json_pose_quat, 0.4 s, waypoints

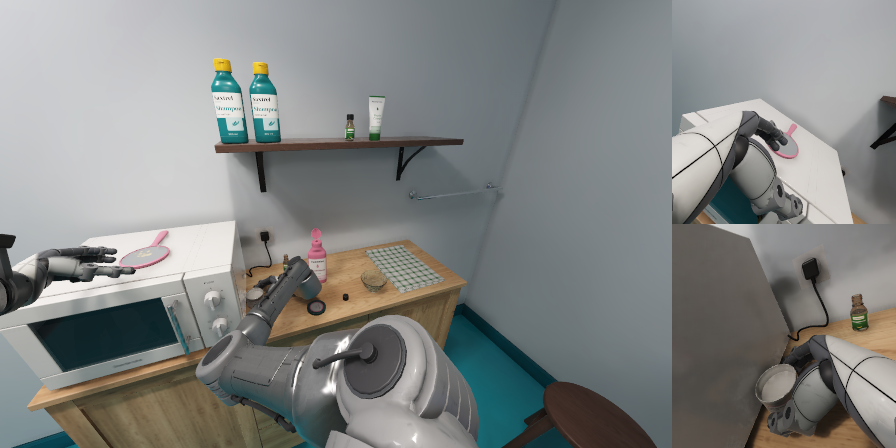R 646 -556 827, 60 59 -54, 70 -72 0, 59, tips 12 13 134, 26 88 136, 6 88 135, -11 43 71. L 687 -254 1156, -8 -89 -44, -100 9 0, 78, tips 11 -4 134, 26 -98 135, 6 -98 135, -11 -43 71. Camera 96 -86 1426, 39 -83 -41, -91 -43 0
{"right": {"position": [0.646, -0.556, 0.827], "rotation": [0.181, -0.814, -0.328, -0.443], "gripper": 0.059, "thumb": [0.012, 0.013, 0.134], "index": [0.026, 0.088, 0.136], "middle": [0.006, 0.088, 0.135], "ring": [-0.011, 0.043, 0.071]}, "left": {"position": [0.687, -0.254, 1.156], "rotation": [0.390, 0.574, -0.626, 0.357], "gripper": 0.078, "thumb": [0.011, -0.004, 0.134], "index": [0.026, -0.098, 0.135], "middle": [0.006, -0.098, 0.135], "ring": [-0.011, -0.043, 0.071]}}

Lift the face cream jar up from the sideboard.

{"right": {"gripper": 0.040, "thumb": [0.014, 0.043, 0.128], "index": [0.025, 0.074, 0.134], "middle": [0.006, 0.075, 0.132], "ring": [-0.011, 0.043, 0.068]}, "left": {"thumb": [0.011, -0.005, 0.134]}}
